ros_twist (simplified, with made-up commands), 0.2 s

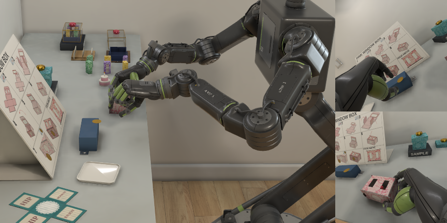R 561 -29 846, 9 76 -65, 100 -9 4, 32, tips 15 20 124, 16 88 125, 6 45 63, -10 43 56, -22 42 51. L 580 198 906, 61 -1 -79, -79 1 -61, 13, tips 15 -27 125, 15 -67 126, 6 -44 74, -10 -40 66, -21 -39 60. Base. Camera 570 1713 1576, -8 -91 -41, -100 8 4

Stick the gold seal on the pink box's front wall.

right_twist: {linear: {x: 0.000, y: 0.000, z: 0.000}, angular: {x: 0.00, y: 0.00, z: 0.00}}
right_gripper: {position: 0.017}
right_thumb: {thumb_x: 0.000, thumb_y: 0.000, thumb_z: 0.000}
right_index: {index_x: 0.000, index_y: 0.000, index_z: 0.000}
right_middle: {middle_x: 0.000, middle_y: 0.000, middle_z: 0.000}
right_ring: {ring_x: 0.000, ring_y: 0.000, ring_z: 0.000}
right_little: {little_x: 0.000, little_y: 0.000, little_z: 0.000}
left_twist: {linear: {x: 0.009, y: -0.001, z: -0.015}, angular: {x: 0.00, y: -0.14, z: 0.00}}
left_gripper: {position: 0.013}
left_thumb: {thumb_x: 0.000, thumb_y: 0.000, thumb_z: 0.000}
left_index: {index_x: 0.000, index_y: 0.000, index_z: 0.000}
left_middle: {middle_x: 0.000, middle_y: 0.000, middle_z: 0.000}
left_ring: {ring_x: 0.000, ring_y: 0.000, ring_z: 0.000}
left_little: {little_x: 0.000, little_y: 0.000, little_z: 0.000}
cmd_vel: {linear: {x: 0.000, y: 0.000}, angular: {z: 0.00}}
